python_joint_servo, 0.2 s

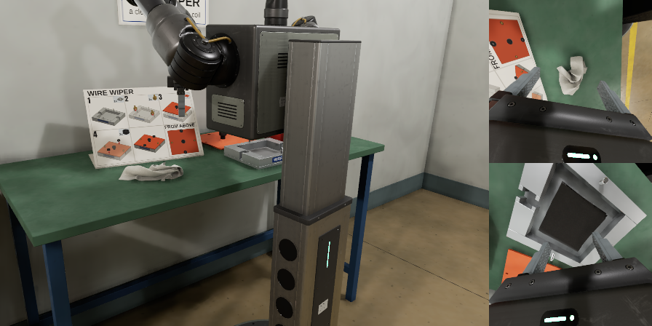R joints 111 48 -128 139 -65 -7 136, 358 -313 106, 0 0 -100, -63 78 0, 80. L joints 128 2 -120 116 -48 23 -104, 420 40 225, 0 0 -100, -80 60 0, 110. Torso joints 788. Base. Camera -685 864 481, 66 -68 -31, -71 -70 2
right.servo_j([1.932, 0.829, -2.231, 2.432, -1.131, -0.124, 2.382])
right.gripper.move(0.080)
left.servo_j([2.237, 0.029, -2.099, 2.029, -0.845, 0.396, -1.814])
left.gripper.move(0.110)
torso.move(0.788)
base.move(0.000, 0.000, 0.000)

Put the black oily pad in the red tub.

right.servo_j([1.831, 0.844, -2.212, 2.420, -1.137, -0.207, 2.361])
left.servo_j([2.237, 0.028, -2.099, 2.027, -0.845, 0.398, -1.814])
